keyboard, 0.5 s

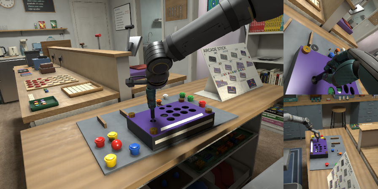R 21 237 578, -1 100 8, -1 -8 100, 5, tips 13 32 104, 20 49 105, 5 50 105. Base. Camera 358, -2 31 95, 100 6 0

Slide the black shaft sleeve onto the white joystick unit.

> a1 f19 s1 x1 thumb -1 -10 3 index 1 6 2 middle 0 6 2
